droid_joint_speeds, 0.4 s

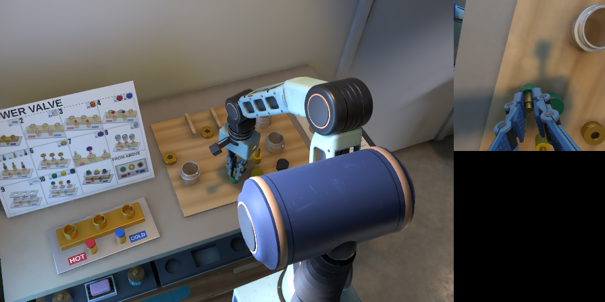R joints 20 20 25 120 -13 42 -107, 436 10 74, 1 0 -100, 86 51 1, 12. Torso joints 348. Base. Camera -262 390 1193, 55 -27 -79, -39 -92 5

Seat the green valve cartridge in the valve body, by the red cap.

[-0.15, -0.22, 0.18, -0.19, 0.16, 0.40, 0.08, 1.00, 0.000, 0.000, 0.000, 0.000]
